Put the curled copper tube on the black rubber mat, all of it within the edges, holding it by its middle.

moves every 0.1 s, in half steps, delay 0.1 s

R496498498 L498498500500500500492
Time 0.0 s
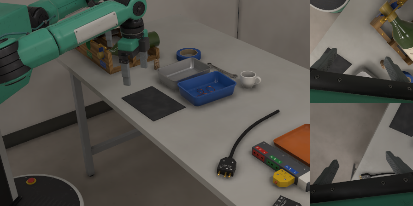C531 R478657549500600501539499592110e402615496 L450679673500600500539500592110e413653753

L510498493500496498500
L529500484500492496483
L552500474500488496500
L574500465498486494500
L587502456497486492483
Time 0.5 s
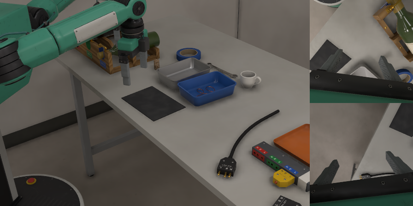C531 R478657549500600501539499592110e402615496 L461679668502600500530500595085e414624748

L593504454497486492500
L597504451497486492483
R498498500 L595504451497486492500
L595504451497484492484
L595506451497484492500
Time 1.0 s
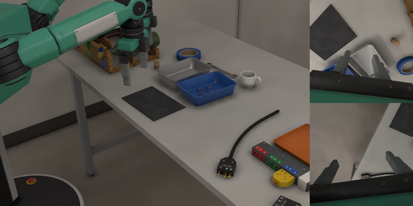C531 R478657549500600501539499592110e402615496 L488681655507600499517500599035e430602727

L597506451497486492476
L595508451497486492500
L595508451497484492500
L595510453497484492500
L595512453497484492500
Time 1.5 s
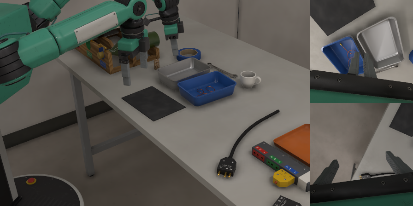C531 R478657549500600501539499592110e402615496 L512684643512599499504500600011e442599710

L595516453497484492500
L587518458497486492500
L574518463497486492500
L556516472497486492500
L537514481498488494500
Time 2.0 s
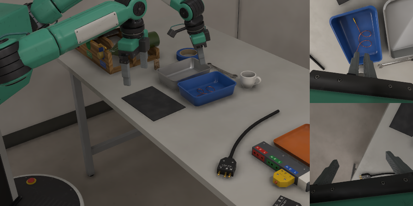C531 R478657549500600501539499592110e402615496 L536690631518598499489503599011e457605687

L521510491
L508502495500498498500
L500498498500498498500
hold
hold
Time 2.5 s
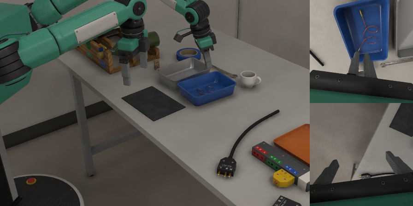C531 R478657549500600501539499592110e402615496 L539691629519598499485504599011e458607684

hold
hold
L496496500
L494494498
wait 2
L498498500
hold
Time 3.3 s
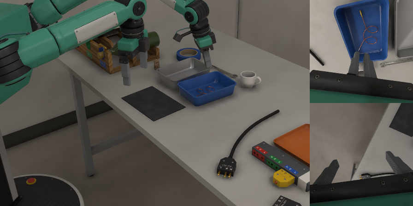C531 R478657549500600501539499592110e402615496 L539691629519598499485504599011e458607684

R496506498e502510502 L496506500e506516496
R496520498e502524502 L496518498e506528496
R498534498e504538502 L498534498e506540494
R498546500e504546502 L498544498e505546492
R498546500e504548502 L498544500e506548494
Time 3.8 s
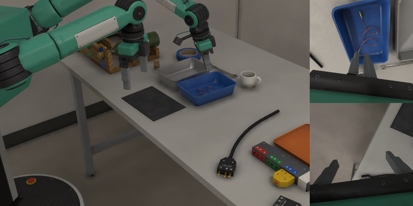C531 R478663549500600501539499592110e402622496 L539697629519598499485504599011e458614684

R498538498e502544502 L498538500e504546494
R496536498e502542502 L498536500e504544494
R496536498e502542502 L496534498e504544494
R498536498e504542504 L496534498e504544494
R498536500e504542504 L498536500e504546494
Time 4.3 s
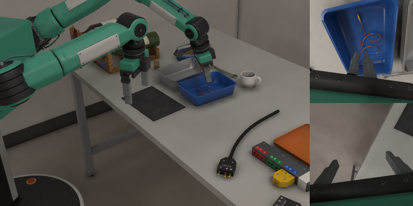C531 R478675549500600501539499592110e402633496 L539709629519598499485504599011e458625684

R498536500e502542504 L498536500e504546494
R498530498e502540504 L498530498e502544496
R496518498e502530504 L496516498e502534496
hold
R496498500
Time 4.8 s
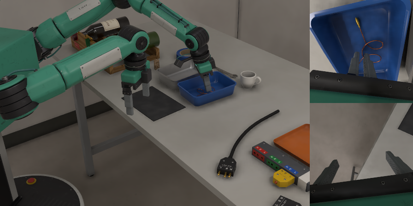C531 R478683549500600501539499592110e401641496 L539717629519598499485504599011e458633685

hold
hold
hold
L498500500
L496504498
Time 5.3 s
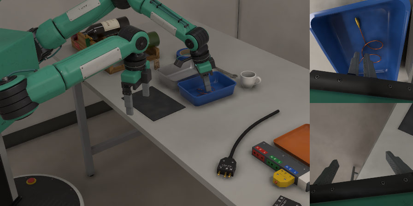C531 R478683549500600501539499592110e402641496 L539717629519598499485504599011e458633685

L496508498
L496508498
L496508498
L498508498
L498508500
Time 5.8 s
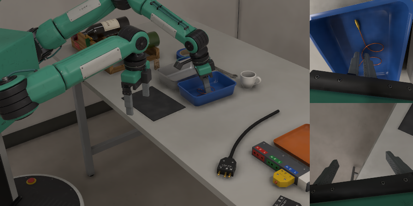C531 R478683549500600501539499592110e402641496 L539719629519598499485504599011e459634684

L498506500
L496506500
L496504498
L498504498
L498506498
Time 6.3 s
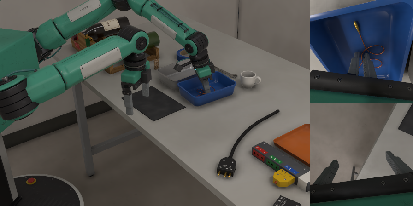C531 R478683549500600501539499592110e402641496 L539721629520598499485504599011e459635684

L498498500
hold
hold
hold
hold
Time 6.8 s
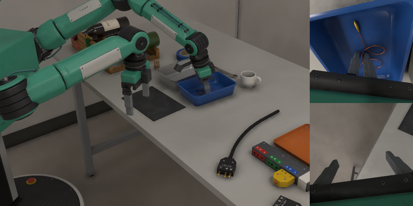C531 R478683549500600501539499592110e402641496 L539721629519598500485503599011e459635684

L498498498
L498498498500500500489
hold
hold
hold
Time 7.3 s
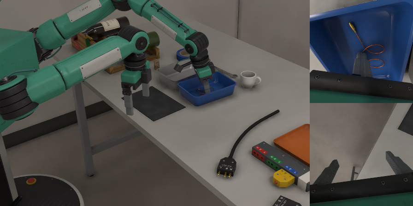C531 R478683549500600501539499592110e402641496 L539721629519598500485503599000e459635684

L496498500
hold
hold
L498486498
L498468498
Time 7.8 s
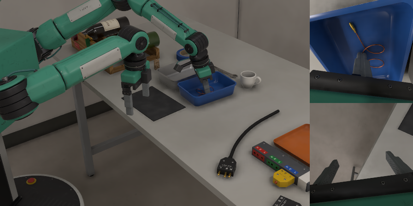C531 R478683549500600501539499592110e402641496 L539721629519598500485503599000e459634684

L498442498
L498424500
L498426498
L496444498e496492498
L498470498e502504500
